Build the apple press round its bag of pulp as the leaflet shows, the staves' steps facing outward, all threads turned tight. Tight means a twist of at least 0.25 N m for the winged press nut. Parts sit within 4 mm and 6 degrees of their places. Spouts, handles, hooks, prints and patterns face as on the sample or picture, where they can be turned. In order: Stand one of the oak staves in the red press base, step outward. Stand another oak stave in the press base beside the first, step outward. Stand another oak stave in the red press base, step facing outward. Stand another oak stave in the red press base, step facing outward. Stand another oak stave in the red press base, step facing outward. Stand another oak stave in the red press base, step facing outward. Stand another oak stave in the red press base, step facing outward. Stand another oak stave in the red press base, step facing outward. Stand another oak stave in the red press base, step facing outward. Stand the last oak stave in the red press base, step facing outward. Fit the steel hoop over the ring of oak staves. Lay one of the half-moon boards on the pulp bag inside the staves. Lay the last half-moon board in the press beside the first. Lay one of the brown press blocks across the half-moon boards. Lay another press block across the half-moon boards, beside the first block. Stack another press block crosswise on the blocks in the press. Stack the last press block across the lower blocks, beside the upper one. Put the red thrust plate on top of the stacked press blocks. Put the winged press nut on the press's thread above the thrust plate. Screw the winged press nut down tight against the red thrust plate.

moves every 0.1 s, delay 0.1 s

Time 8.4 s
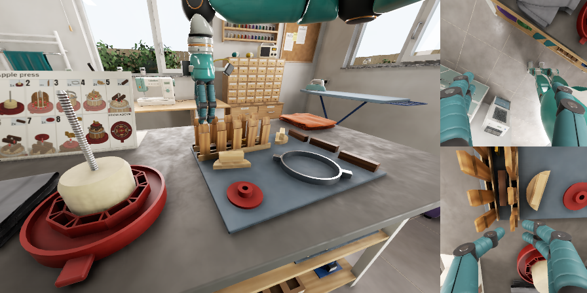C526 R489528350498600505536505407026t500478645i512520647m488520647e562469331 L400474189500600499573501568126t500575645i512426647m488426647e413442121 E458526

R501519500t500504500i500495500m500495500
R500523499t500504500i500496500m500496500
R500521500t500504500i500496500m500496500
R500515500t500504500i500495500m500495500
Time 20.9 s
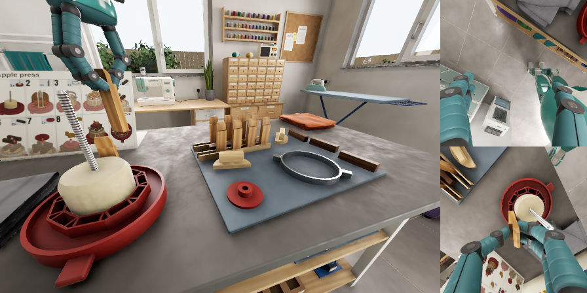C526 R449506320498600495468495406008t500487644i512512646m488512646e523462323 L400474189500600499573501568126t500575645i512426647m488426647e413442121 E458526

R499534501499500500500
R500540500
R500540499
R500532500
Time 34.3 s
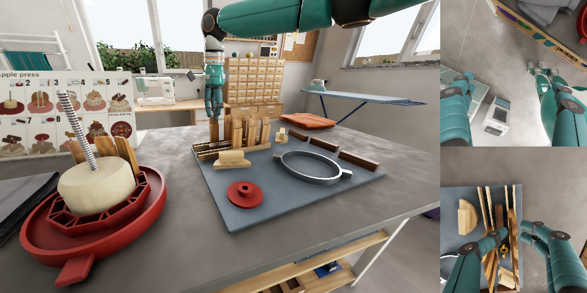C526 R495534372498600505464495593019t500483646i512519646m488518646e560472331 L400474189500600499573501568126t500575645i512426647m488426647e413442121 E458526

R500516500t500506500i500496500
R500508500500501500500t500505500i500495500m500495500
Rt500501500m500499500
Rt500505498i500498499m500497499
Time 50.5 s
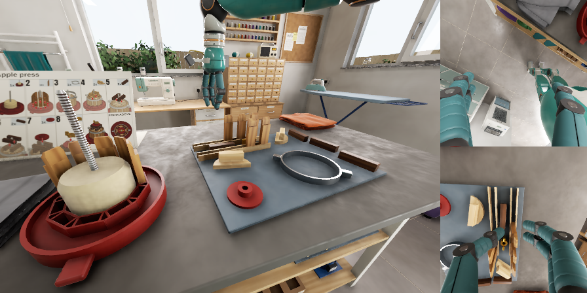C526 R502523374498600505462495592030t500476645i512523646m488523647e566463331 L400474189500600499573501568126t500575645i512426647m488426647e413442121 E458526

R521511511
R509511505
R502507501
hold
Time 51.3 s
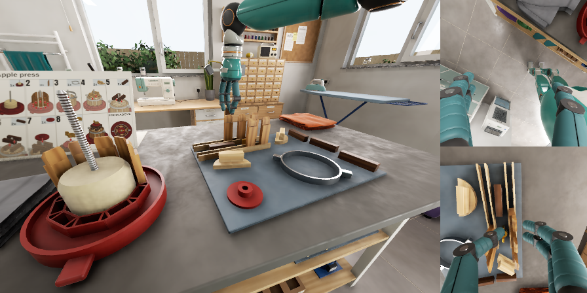C526 R508529377498600505464495593025t500478645i512521646m488520647e569466330 L400474189500600499573501568126t500575645i512426647m488426647e413442121 E458526

R499523501t500504500i500496500m500494500
R500522500t500504500i500496500m500494500e497506501
R500516500t500504500i500496500m500494500
R500508500t500504500i500496500m500494499
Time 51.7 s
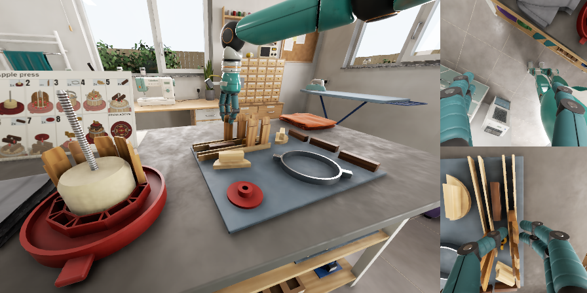C526 R508538377498600505464495593016t500483645i512517646m488514647e569468331 L400474189500600499573501568126t500575645i512426647m488426647e413442121 E458526

Rt500504500i500496500
Rt500499500i500496500m500499500
Rt500499500i500496500
Rt500501500i500501500
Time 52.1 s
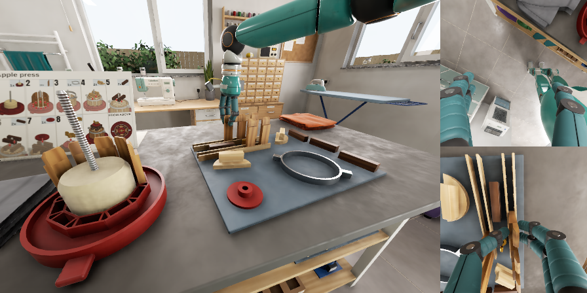C526 R508539377498600505464495593013t500483646i512513647m488513647e569469331 L400474189500600499573501568126t500575645i512426647m488426647e413442121 E458526

R500499500t500510496i500496498m500493497
R500494500t500518493i500490496m500487495
R499487500t500522489i500485493m500483492
R496478495t500520491i500485494
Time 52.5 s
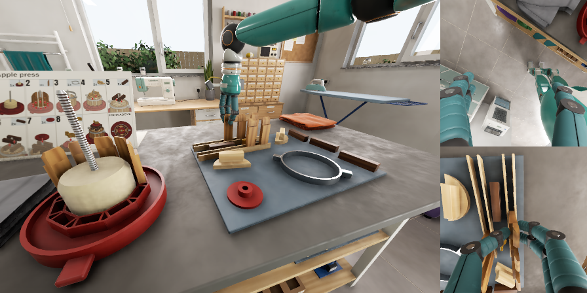C526 R508536377498600505464495593009t500487645i512513646m488512646e569468331 L400474189500600499573501568126t500575645i512426647m488426647e413442121 E458526

R491473487500498500500
R483473474500491500500i500485494
R474475462500484500500
R469478455500479499500
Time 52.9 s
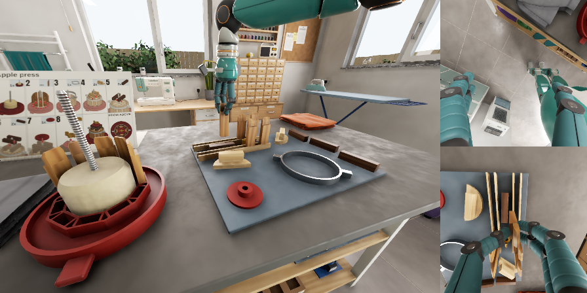C526 R501525367497600505453495588008t500487645i512513646m488512646e569463330 L400474189500600499573501568126t500575645i512426647m488426647e413442121 E458526

R467479453500475499500e489489500
R467480452499474500500
R468480452499474500500
R467480451499474500500
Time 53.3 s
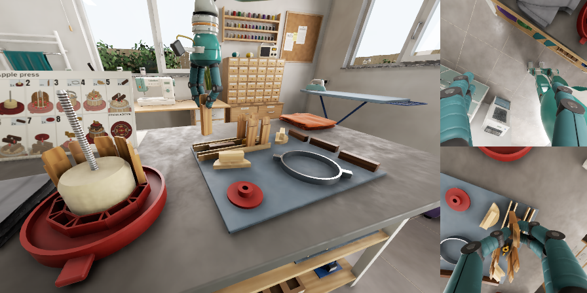C526 R487516346497600504423495564008t500487645i512513646m488512646e562459330 L400474189500600499573501568126t500575645i512426647m488426647e413442121 E458526

R467480452500474500500
R467480452500474500500
R468481452499474500500e467490497
R467481451499474500500
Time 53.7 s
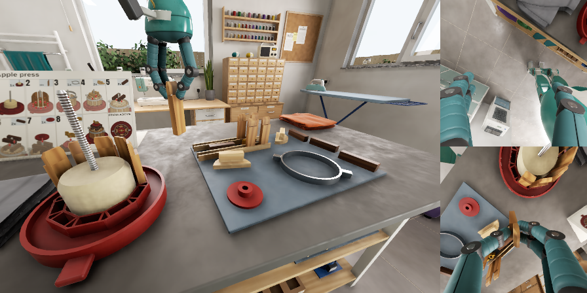C526 R473508325496600502405495530008t500487645i512513646m488512646e550456330 L400474189500600499573501568126t500575645i512426647m488426647e413442121 E458526

R468482452500476500500
R471487457500482500500
R476493465499489500500
R486502479
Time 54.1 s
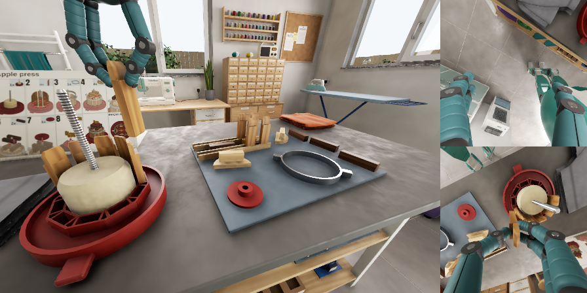C526 R461502307496600500400496503008t500487645i512513646m488512646e534454327 L400474189500600499573501568126t500575645i512426647m488426647e413442121 E458526

R494508491
R499508498
R500503500500500501500
hold
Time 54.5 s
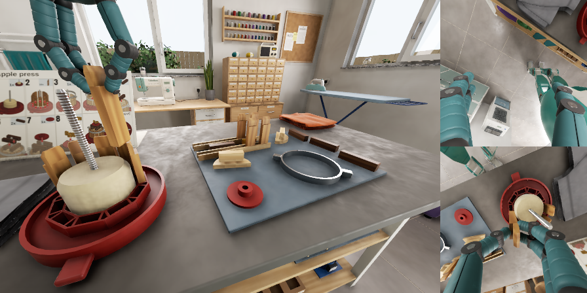C526 R459504304495600500400495502008t500487645i512513646m488512646e533455326 L400474189500600499573501568126t500575645i512426647m488426647e413442121 E458526

hold
R500505500500498500500
R501512500500497500500
R501524500500497500500
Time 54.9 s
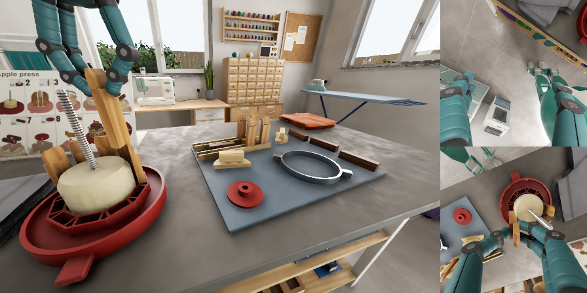C526 R459507304495600500400495500008t500487645i512513646m488512646e533457326 L400474189500600499573501568126t500575645i512426647m488426647e413442121 E458526

R501533501500498500500e502514502
R500539501
R500539500
R500534499
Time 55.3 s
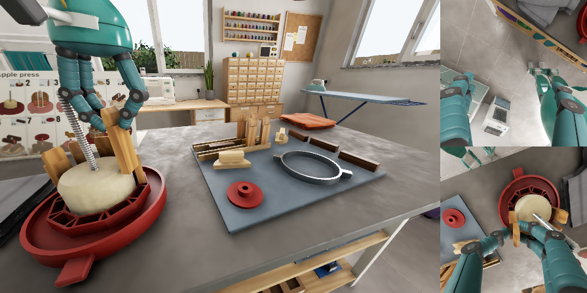C526 R460522304495600500400495498008t500487645i512513646m488512646e533464327 L400474189500600499573501568126t500575645i512426647m488426647e413442121 E458526

R500523500
R500516501
R500514500
R500513500
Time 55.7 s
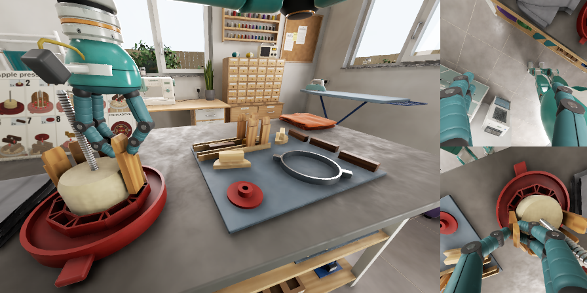C526 R460531304495600500400495498008t500487645i512513646m488512646e533469328 L400474189500600499573501568126t500575645i512426647m488426647e413442121 E458526

R500512500
R500511500
R500509500
R500505500
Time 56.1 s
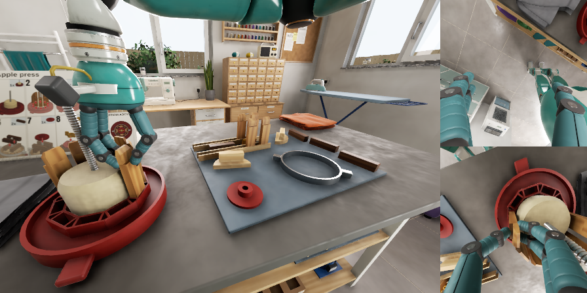C526 R460536304495600500400495498008t500487645i512513646m488512646e533472327 L400474189500600499573501568126t500575645i512426647m488426647e413442121 E458526

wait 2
Rt500514494i500488496m500487495
R500500500t500505498i500496498m500495498
R500499500t500499500i500501500m500501500
R500498501t500498500i500502500m500502500
R500493501t500497500i500503500m500503500
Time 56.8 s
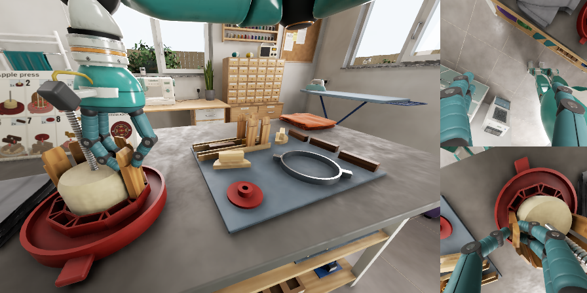C526 R460536304495600500400495498011t500485645i512514646m488513647e533472328 L400474189500600499573501568126t500575645i512426647m488426647e413442121 E458526

R500487500t500496500i500504500m500504500
R500477500t500492500i500508500m500509500
R503471502500499500500e504482501
R513476511500495500500e515483504
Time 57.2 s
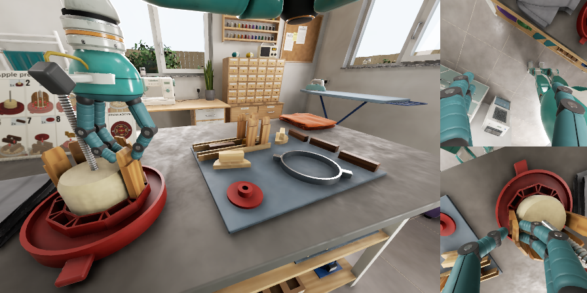C526 R460528305495600500400495498022t500480645i512519646m488519647e534467328 L400474189500600499573501568126t500575645i512426647m488426647e413442121 E458526

R525485522500489499500
R534492531501478499500
R539495536501468498500
R541498538501463498500
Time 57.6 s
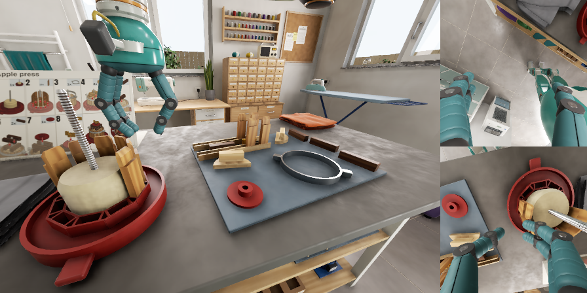C526 R471522315496600499404496474030t500476645i512523646m488523647e549463331 L400474189500600499573501568126t500575645i512426647m488426647e413442121 E458526

R541499537501462498500
R541500537502461497500
R541500537502461498500e536494497
R540500537502461498500e535493495
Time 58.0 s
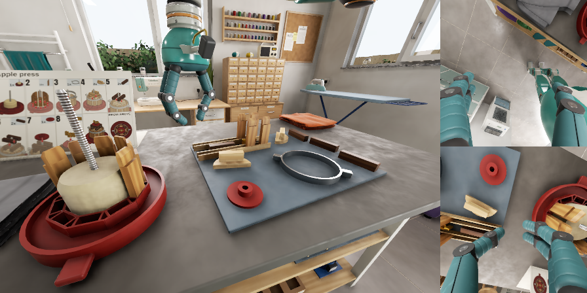C526 R489522331499600500433499426030t500476645i512523646m488523647e566462331 L400474189500600499573500568126t500575645i512426647m488426647e413442121 E458526

R541500537502461498500e534494493
R541499537503461499500
R541500537503461499500
R541501537503461499500
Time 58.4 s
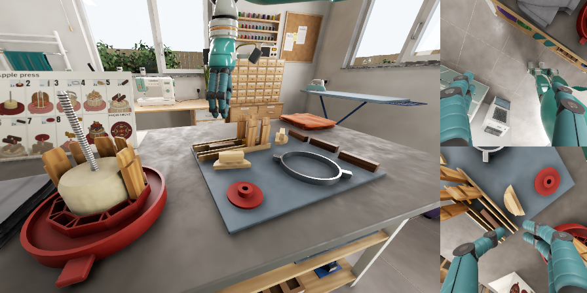C526 R507522347500600502483502401030t500476645i512523646m488523647e580461327 L400474189500600499573500568126t500575645i512426647m488426647e413443121 E458526

R541501536502463500500
R538504534502470500500
R533507529502480500500
R521511519501490500500
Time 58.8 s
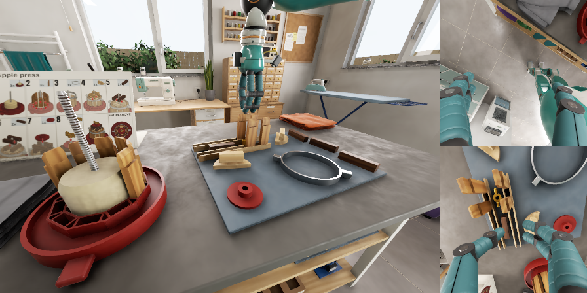C526 R523523362498600505531505405030t500476645i512523646m488523647e590460324 L400474189500600499573501568126t500575645i512426647m488426647e413442121 E458526

R509512508501496500500
R502508502
hold
hold
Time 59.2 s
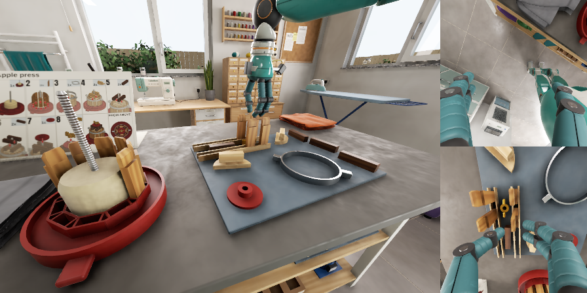C526 R527527366498600505536506407030t500476645i512523646m488523647e591461323 L400474189500600499573501568126t500575645i512426647m488426647e413442121 E458526

hold
R499506499t500504500i500496500m500495500
R499513498499500500500
R499521497t500504500i500496500m500495500
R500524499t500504500i500496500m500494499e498505502
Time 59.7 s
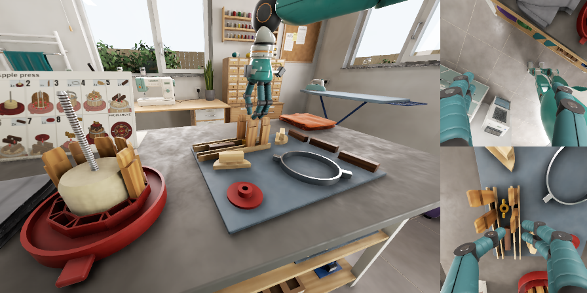C526 R527530365498600505536505407023t500479645i512520646m488519647e591462324 L400474189500600499573501568126t500575645i512426647m488426647e413442121 E458526

R500522499t500504500i500496500m500495500
R500516500t500504500i500496500m500495500
R500508500t500504500i500496500m500495500
R500503500t500504500i500496500m500495500
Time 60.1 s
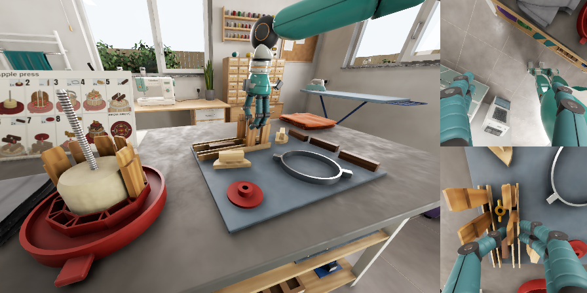C526 R527538365498600505536505407014t500484645i512516646m488514647e590464324 L400474189500600499573501568126t500575645i512426647m488426647e413442121 E458526

Rt500499500i500496500m500499500
Ri500496500
Rt500504498i500498499m500496498
R500499500t500514495i500494497m500490496
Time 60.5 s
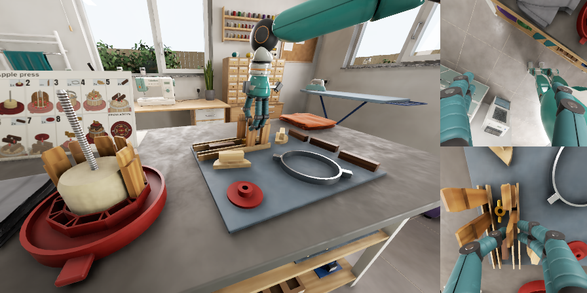C526 R527539365498600505536505407013t500483645i512512647m488513647e590464324 L400474189500600499573501568126t500575645i512426647m488426647e413442121 E458526

R500494500t500521491i500489495m500485494
R499487500t500521490i500486494m500483493
R495479497i500485494
R488474492500502500500t500519491
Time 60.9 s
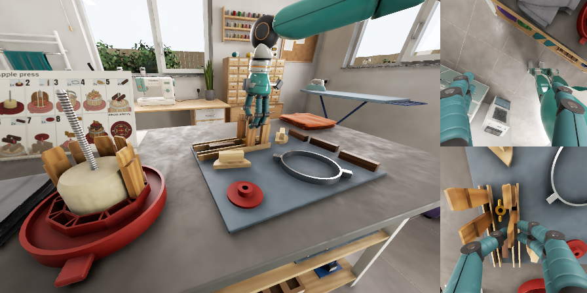C526 R527535365498600505536505407008t500487645i512513646m488512646e590462324 L400474189500600499573501568126t500575645i512426647m488426647e413442121 E458526

R475475484500505500500
R461478476500509500500
R452481472500514500500
R448482473500518500500e461499512
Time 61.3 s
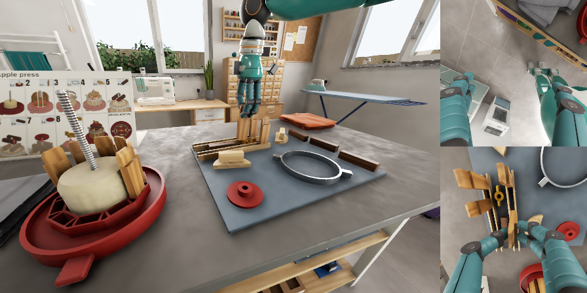C526 R514525357498600505527505404008t500487644i512513646m488512647e582462327 L400474189500600499573501568126t500575645i512426647m488426647e413442121 E458526

R446482474499520500500e455498511
R446482476499521500500e450499508
R445483478500521500500e448499505
R444484479500521500500e445497502
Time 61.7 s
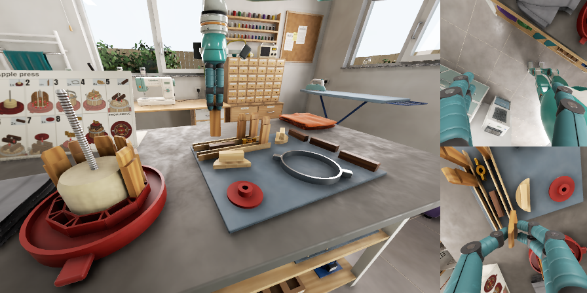C526 R491517346500600505497505400008t500487644i512513646m488512647e561461331 L400474189500600499573501568126t500575645i512426647m488426647e413442121 E458526

R445486479499521500500e444497498
R444482479500521500500
R445482478500521500500
R446485475500521500500
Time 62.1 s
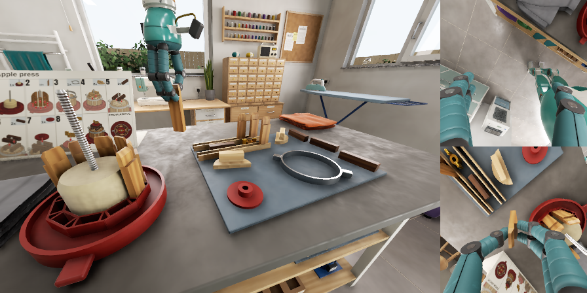C526 R467510337502600505467505406008t500487644i512513646m488512647e536459327 L400474189500600499573501568126t500575645i512426647m488426647e413442121 E458526

R448483472500520501500
R451483468500520501500
R456483461500521500500e454487473
R461484456501520500500e459487471
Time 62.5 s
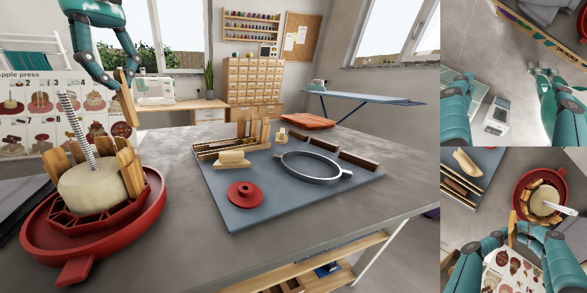C526 R445503324503600503440505420008t500487644i512513646m488512647e514455317 L400474189500600499573501568126t500575645i512426647m488426647e413442121 E458526

R467487450501519501500e466490472
R473492448500517501500e471493474
R480502454500513500500e478499480
R486512463500507500500
